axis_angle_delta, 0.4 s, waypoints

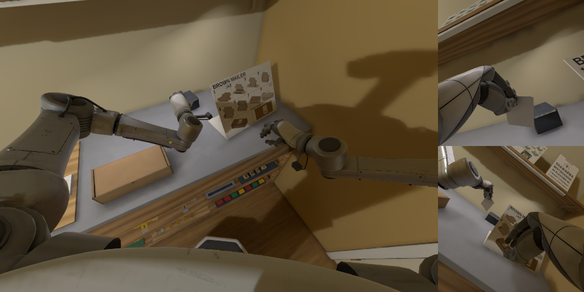R 547 -149 1012, 40 31 -86, 68 53 50, 12, tips 16 36 134, 25 64 135, 7 64 135, -11 65 131. L 721 229 1033, 74 20 -64, -48 -50 -72, 0, tips 18 -47 132, 25 -55 135, 7 -55 134, -11 -46 129. Base. Head 5 53. Camera 130 6 1492, 60 5 -80, 9 -100 0

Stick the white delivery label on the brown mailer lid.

right position: 0.0 -0.1 0.0; gripper: 1.1; thumb: 0.0 0.0 0.0; index: -0.1 -0.1 0.0; ring: 0.0 0.0 0.0
left position: -6.3 -3.1 0.8; rotation: -0.37 -0.14 0.92 8.7; thumb: 0.0 -2.6 -1.3; index: -0.6 2.3 -1.2; middle: -0.1 1.0 -0.6; ring: 0.0 -0.1 0.0
base: 0.0 0.0 0.0
head: 0.1 0.0
